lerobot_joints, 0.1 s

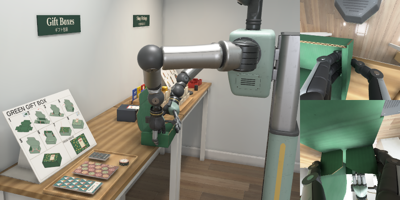R joints 77 55 -114 108 -21 10 -37, 462 -99 816, 7 71 -70, -100 10 -1, 126, tips 0 -84 140, 23 63 146, 0 69 149, -23 69 148. L joints 92 33 -120 112 -51 -7 78, 443 103 807, 1 -19 -98, -7 98 -19, 4, tips 0 9 142, 23 -12 146, 0 -12 146, -23 -12 145. Torso joints 739. Base. Camera -15 1545 1408, 32 -91 -25, -94 -33 2
{"right_j1.pos": 76.9, "right_j2.pos": 54.8, "right_j3.pos": -114.4, "right_j4.pos": 108.0, "right_j5.pos": -21.5, "right_j6.pos": 9.7, "right_j7.pos": -37.5, "right_grip.pos": 100, "right_thumb_x.pos": 0.0, "right_thumb_y.pos": -84.4, "right_thumb_z.pos": 140.4, "right_index_x.pos": 23.0, "right_index_y.pos": 63.2, "right_index_z.pos": 146.4, "right_middle_x.pos": 0.0, "right_middle_y.pos": 68.5, "right_middle_z.pos": 148.7, "right_ring_x.pos": -23.0, "right_ring_y.pos": 69.2, "right_ring_z.pos": 147.8, "left_j1.pos": 91.8, "left_j2.pos": 32.8, "left_j3.pos": -120.4, "left_j4.pos": 111.6, "left_j5.pos": -51.2, "left_j6.pos": -7.0, "left_j7.pos": 78.5, "left_grip.pos": 3, "left_thumb_x.pos": 0.0, "left_thumb_y.pos": 9.4, "left_thumb_z.pos": 141.8, "left_index_x.pos": 23.0, "left_index_y.pos": -12.1, "left_index_z.pos": 145.7, "left_middle_x.pos": 0.0, "left_middle_y.pos": -11.9, "left_middle_z.pos": 145.7, "left_ring_x.pos": -23.0, "left_ring_y.pos": -11.7, "left_ring_z.pos": 145.4, "t1.pos": 738.8, "forward.pos": 0.0, "left.pos": 0.0, "turn_left.pos": 0.0}

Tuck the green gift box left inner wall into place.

{"right_j1.pos": 77.3, "right_j2.pos": 55.1, "right_j3.pos": -114.4, "right_j4.pos": 108.0, "right_j5.pos": -22.0, "right_j6.pos": 10.4, "right_j7.pos": -37.5, "right_grip.pos": 96, "right_thumb_x.pos": 0.0, "right_thumb_y.pos": -82.9, "right_thumb_z.pos": 141.4, "right_index_x.pos": 23.0, "right_index_y.pos": 62.2, "right_index_z.pos": 146.4, "right_middle_x.pos": 0.0, "right_middle_y.pos": 68.5, "right_middle_z.pos": 148.7, "right_ring_x.pos": -23.0, "right_ring_y.pos": 69.2, "right_ring_z.pos": 147.8, "left_j1.pos": 89.9, "left_j2.pos": 38.9, "left_j3.pos": -121.3, "left_j4.pos": 112.3, "left_j5.pos": -43.1, "left_j6.pos": -5.7, "left_j7.pos": 71.6, "left_grip.pos": 0, "left_thumb_x.pos": 0.0, "left_thumb_y.pos": -1.9, "left_thumb_z.pos": 137.3, "left_index_x.pos": 23.0, "left_index_y.pos": -4.1, "left_index_z.pos": 142.6, "left_middle_x.pos": 0.0, "left_middle_y.pos": -3.6, "left_middle_z.pos": 142.6, "left_ring_x.pos": -23.0, "left_ring_y.pos": -4.3, "left_ring_z.pos": 143.0, "t1.pos": 737.8, "forward.pos": 0.0, "left.pos": -0.1, "turn_left.pos": 0.0}
